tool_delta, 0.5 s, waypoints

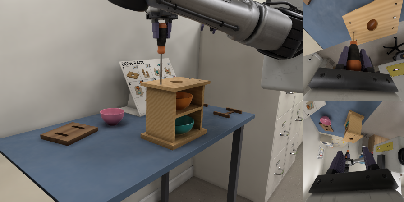R 286 -68 1277, -31 74 -60, 95 21 -23, 50. L 34 -22 851, 1 100 0, 96 -1 29, 29. Base. Camera 368, 0 24 97, 100 -1 0

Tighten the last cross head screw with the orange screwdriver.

R500501500500500500500 L500501494500500478471 B500500500
